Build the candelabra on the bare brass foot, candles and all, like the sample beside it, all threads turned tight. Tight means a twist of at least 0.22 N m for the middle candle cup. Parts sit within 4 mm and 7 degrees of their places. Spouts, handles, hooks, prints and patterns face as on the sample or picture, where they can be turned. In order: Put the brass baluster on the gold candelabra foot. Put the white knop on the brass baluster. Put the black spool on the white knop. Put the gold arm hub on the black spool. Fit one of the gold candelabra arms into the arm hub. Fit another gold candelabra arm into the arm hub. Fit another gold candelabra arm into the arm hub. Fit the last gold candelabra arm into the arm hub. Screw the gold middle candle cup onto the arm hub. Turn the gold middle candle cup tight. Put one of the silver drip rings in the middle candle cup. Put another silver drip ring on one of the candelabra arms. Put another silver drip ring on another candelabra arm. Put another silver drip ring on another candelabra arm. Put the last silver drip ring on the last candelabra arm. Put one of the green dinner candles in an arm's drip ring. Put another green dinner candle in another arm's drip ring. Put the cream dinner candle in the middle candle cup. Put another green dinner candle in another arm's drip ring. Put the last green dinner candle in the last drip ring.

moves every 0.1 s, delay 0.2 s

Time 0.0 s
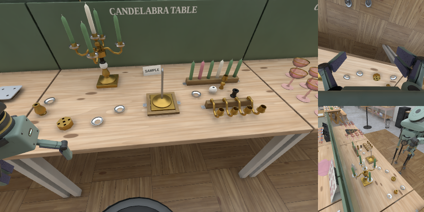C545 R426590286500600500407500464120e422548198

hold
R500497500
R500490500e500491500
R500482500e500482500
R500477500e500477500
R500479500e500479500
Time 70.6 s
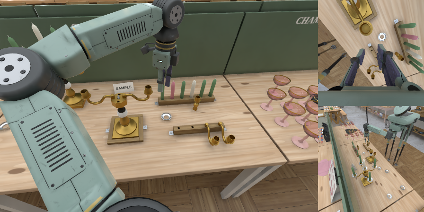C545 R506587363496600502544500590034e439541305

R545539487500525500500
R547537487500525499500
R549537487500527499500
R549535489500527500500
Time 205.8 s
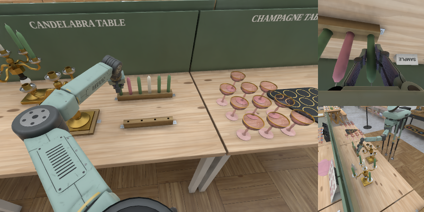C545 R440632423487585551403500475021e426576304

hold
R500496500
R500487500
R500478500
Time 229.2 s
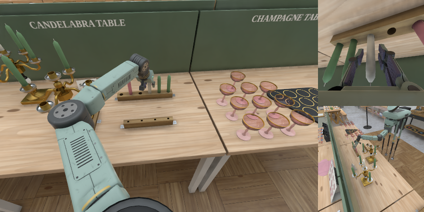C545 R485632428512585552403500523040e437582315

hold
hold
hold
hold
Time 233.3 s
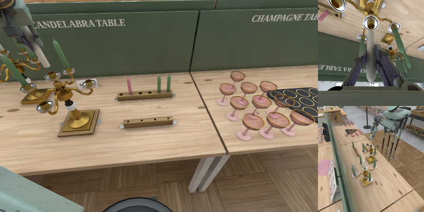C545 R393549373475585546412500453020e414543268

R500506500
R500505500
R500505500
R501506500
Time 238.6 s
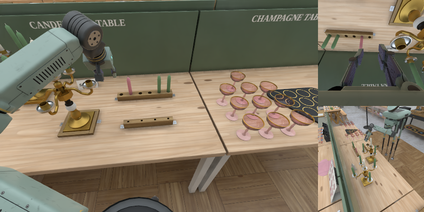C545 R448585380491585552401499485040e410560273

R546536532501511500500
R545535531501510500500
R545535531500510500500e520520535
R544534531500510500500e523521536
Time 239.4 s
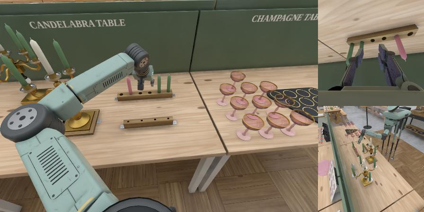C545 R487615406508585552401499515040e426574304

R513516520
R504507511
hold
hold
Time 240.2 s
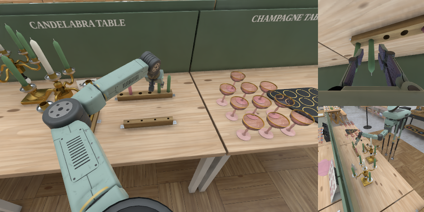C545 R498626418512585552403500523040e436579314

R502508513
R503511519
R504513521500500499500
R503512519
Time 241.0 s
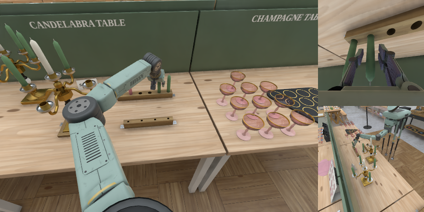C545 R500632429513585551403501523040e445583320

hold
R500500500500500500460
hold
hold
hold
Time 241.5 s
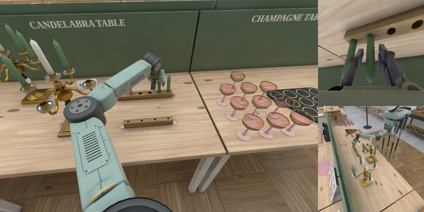C545 R500632429513585552403501523040e445583320

hold
hold
hold
hold
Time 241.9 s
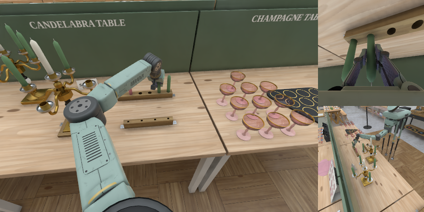C545 R500632429513585552403501523021e445583320

R500495500
R500487500
R500478500
R500473500
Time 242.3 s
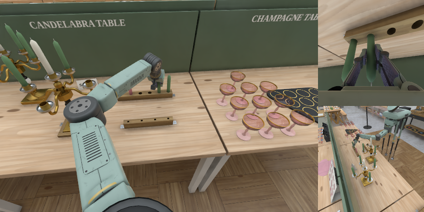C545 R500632429513585552403501523020e445583320

R496466498500499500500
R488459492
R479454485500498500500e484479488
R470454479500497500500e477481482
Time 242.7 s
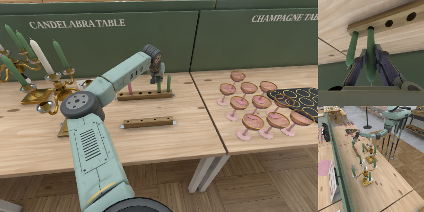C545 R499621429512585552403501522020e445577320

R464457475499496500500e474481477
R460459473499495500500e473481474
R458459471499495500500
R459460471500495500500
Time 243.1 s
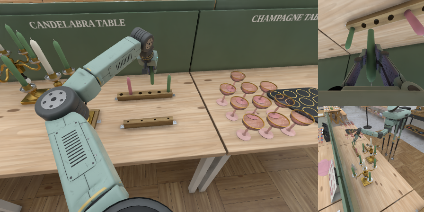C545 R488602421510585552402500518020e436568313

R460460472500495500500
R461460472499495500500
R460459472499496501500
R460459472500496501500
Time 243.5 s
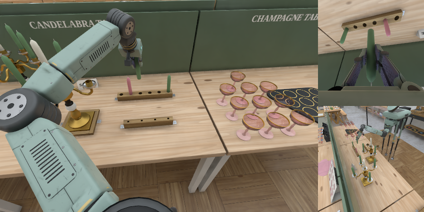C545 R471585409506584553401500511020e426561301

R459461471500495500500
R457462470500494500500
R455468469499494500500
R452473467499494500500
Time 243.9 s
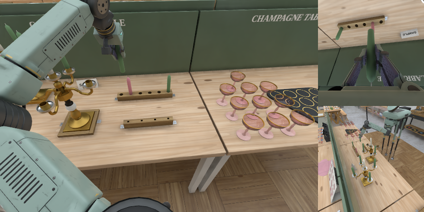C545 R454568397502584553400500505020e419553289

R453484467500494500500e486501469
R454496468500494500500
R463508475499495500500
R478514485499497500500
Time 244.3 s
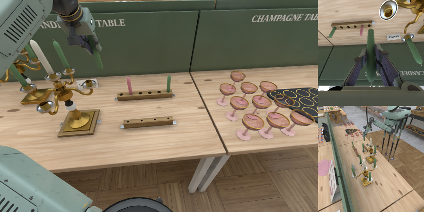C545 R435557384498585553400500496020e414550276

R491514493500498501500
R497508498
hold
hold
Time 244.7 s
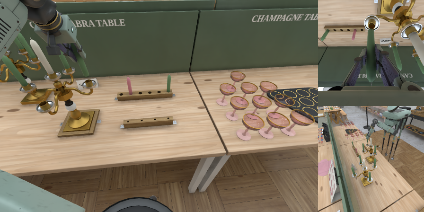C545 R425561376495585553400500491020e410554267

hold
R500501500
R500503500
R501505501499500501500
R501506501
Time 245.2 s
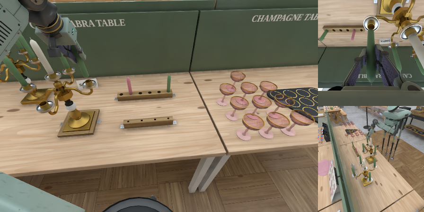C545 R424562376495585553400499491020e409554267

R501506500500500501500
R500506500500500501500
R500505500
R501505500500500501500
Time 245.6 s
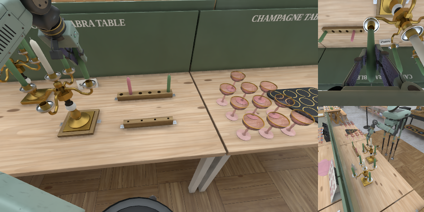C545 R425564376493585552400498491020e409555267

R500506500
R500506500
R500506500
R500505500
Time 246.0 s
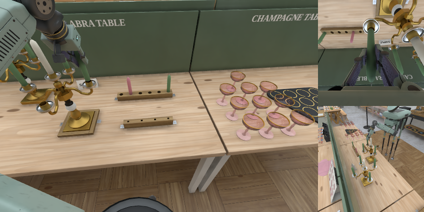C545 R425567376492585552400497491020e409555266

R500505500
R500506500
R500506500
R500508500
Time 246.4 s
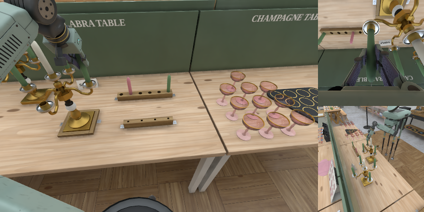C545 R425569377492585553400497491020e408557266

R500509500
R500510500
R500510500
R500511501
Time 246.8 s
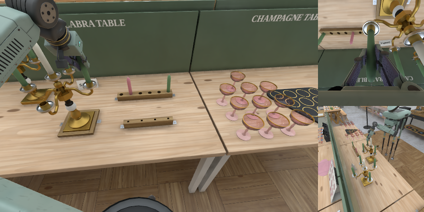C545 R425570377492584553401497491020e408558266

R500511501
R500510501
R500510500499500500500
R500510500
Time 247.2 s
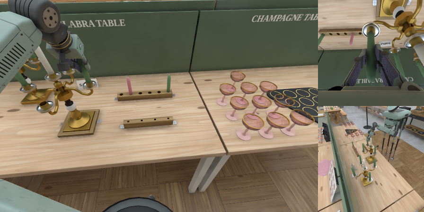C545 R425573377492584553401497490020e407559265

hold
R499505501499500498500
R498503501499500497500
R497501501499500497500
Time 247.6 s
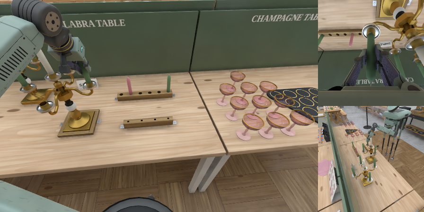C545 R425574376492584553401496490020e407560265

R498500500499500497500
R498499500
R498499500500500498500
hold
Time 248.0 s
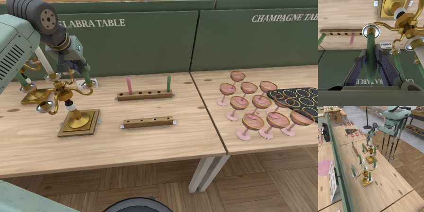C545 R424574376495585553400500490020e407560265

hold
hold
R500500500500500500520
hold
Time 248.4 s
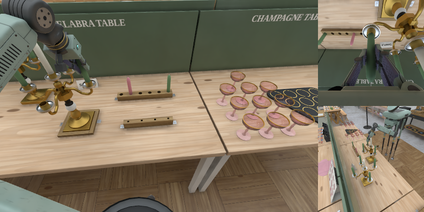C545 R424573376496585553400501490020e407560265

hold
hold
hold
hold
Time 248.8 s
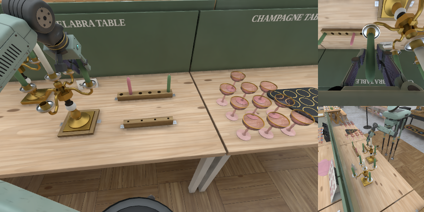C545 R424573376496585553400501490034e407560265

R501498496
R501495488
R502492481
R502490476
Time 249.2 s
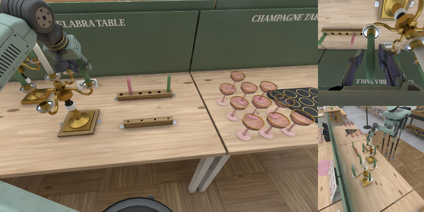C545 R424573375496585553400501491040e407560264

R509492474
R520497475
R534505483
R547514495
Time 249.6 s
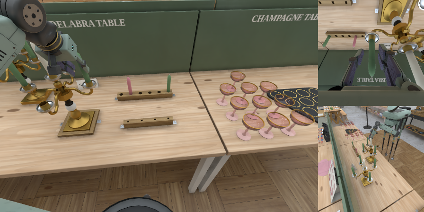C545 R427569365496585553400501490040e406559257

R553522507
R555526515
R553528521500501500500e508500537
R550528526e511501542
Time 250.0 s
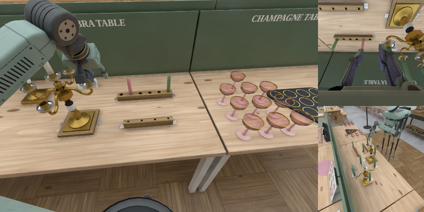C545 R446576364496585553400501490040e406558258

R547529529e514501544
R544528531500500500500e517501545
R543529533
R542529534
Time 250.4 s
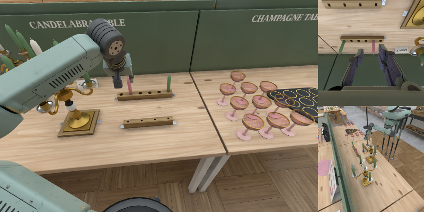C545 R467588375496585553400501491040e411558274

R543529535
R543529535
R543529535
R543530535e534515542
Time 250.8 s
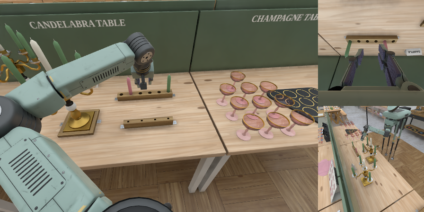C545 R485600389495585552400500491040e420560294

R543530535e536517539
R543531535e539517537
R540530536e540516533
R533529535e538516528
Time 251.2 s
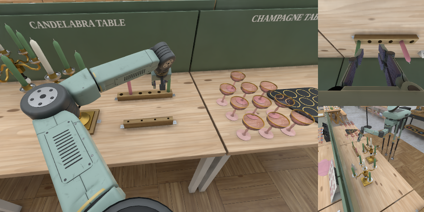C545 R503612403495585552400500491040e434564311

R523525531e531515521
R511518525501501501500e521512513
R503510516
hold
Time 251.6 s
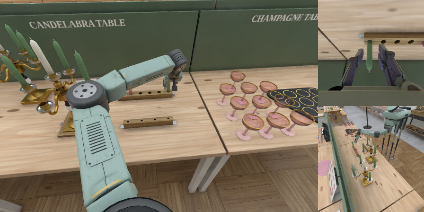C545 R516624417495585552400500491040e450571323

R499500502
hold
hold
R498504507500499499500
R498508514
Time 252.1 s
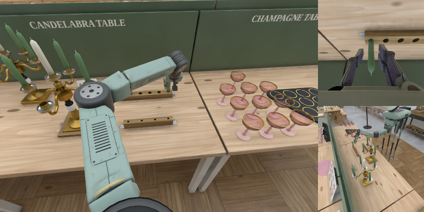C545 R516626419495585553400499491040e454573325

R497512520
R498513521
R498511519
R499508515
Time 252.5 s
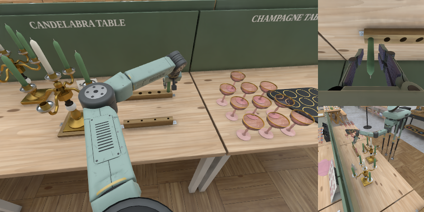C545 R515629424495585553400500491040e456575326

R499505509
hold
hold
hold
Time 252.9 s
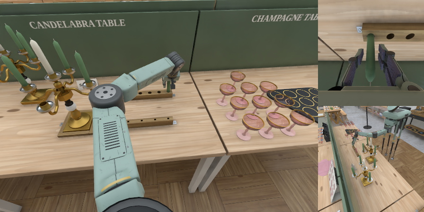C545 R515632431495585553400500491040e461577328

R500500500500500500460
hold
hold
hold
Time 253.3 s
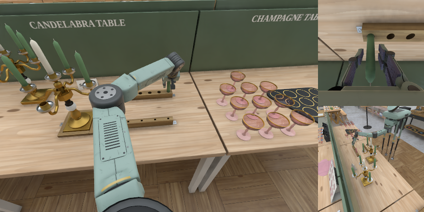C545 R515632431495585553400500491038e461577328

hold
hold
hold
hold
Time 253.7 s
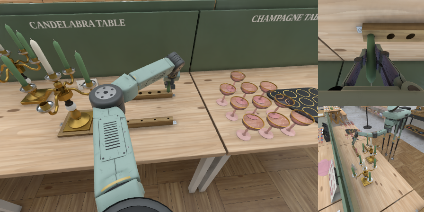C545 R515632431495585553400500491020e461577328

R500495500
R500486500
R499476500
R499470499
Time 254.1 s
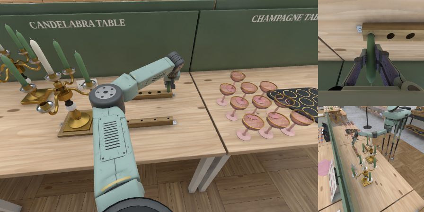C545 R515631431495585553400500491020e461577328

R493464495500499500500
R483459486500498500500
R472458477500497500500
R463460469500497500500e461481477
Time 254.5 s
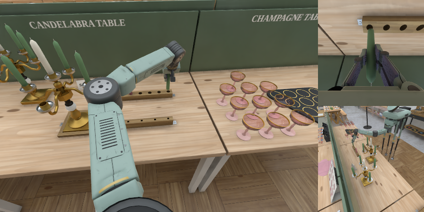C545 R513618429495585553401500490020e460571327

R457464464500496500500
R454467462499496500500
R454469462499495500500
R454470461499495500500
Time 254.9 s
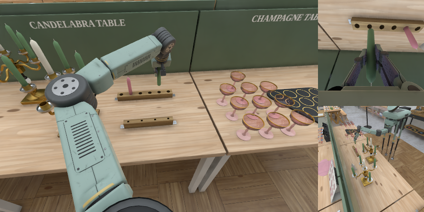C545 R497602416492584554401501485020e445563318

R455471460499495500500
R454471460499495500500e468489460
R454471460499495500500
R455471461499495500500
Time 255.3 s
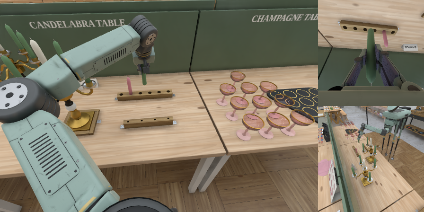C545 R478589400489584552402501478020e429555303

R455470461500495500500
R454471461500495500500
R454472462499495500500
R453473462499495500500e485497458
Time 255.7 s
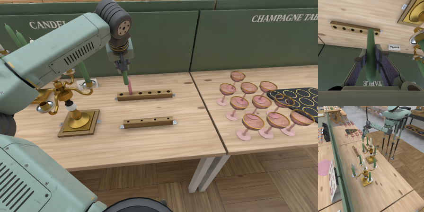C545 R459577384485584552404501472020e418551285

R451473462499495500500e487500459
R448475462500495500500
R448477464500495500500
R446479465500495501500
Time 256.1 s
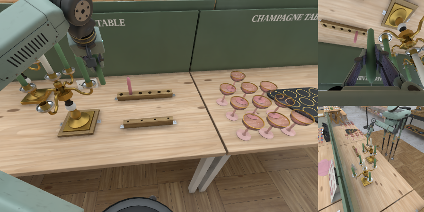C545 R440565368482585550406501465020e411549267

R446482467499495501500
R443485467499494500500
R444492468500494500500
R448501470500495500500
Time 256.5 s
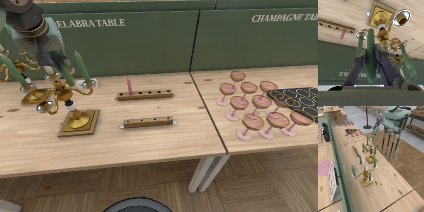C545 R417557353478584549409500459020e408550250

R458510476
R475516486500498500500
R489515495
R498508499500499501500
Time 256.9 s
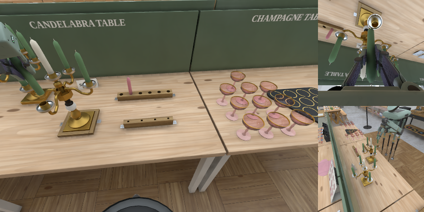C545 R398558342476585547411501454020e406554238

R500502500
hold
hold
R500501500
